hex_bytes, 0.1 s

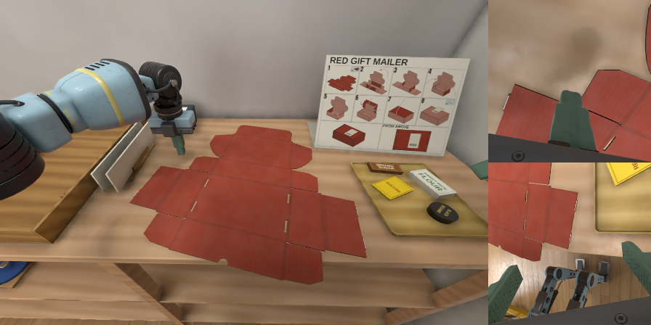R 375 199 193, -47 86 22, 88 44 17, 110. L -192 353 458, 0 100 1, 100 0 -1, 0. Base. Head 1 41. Camera 1257, 0 66 75, 100 0 0

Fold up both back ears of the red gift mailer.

86B79A85E81B7C97BD000800800800800800800FFF800800800800800
